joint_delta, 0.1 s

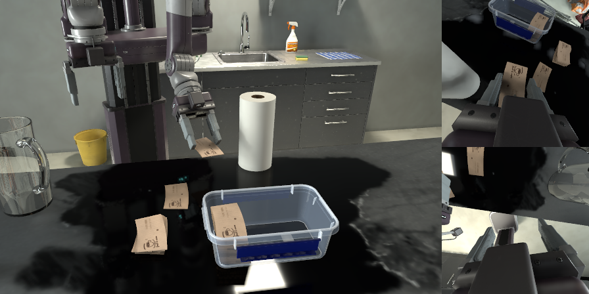R joints 9 15 34 93 0 37 -9, 434 -249 208, 0 0 -100, 0 -100 0, 94. L joints -32 53 23 87 38 -33 -14, 564 -41 95, 73 -7 -68, -9 -100 0, 55. Torso joints 879. Camera 1259 -400 445, -78 46 -42, 50 86 0

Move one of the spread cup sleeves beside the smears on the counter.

R500500500500500500500500 L504573507441478484523497
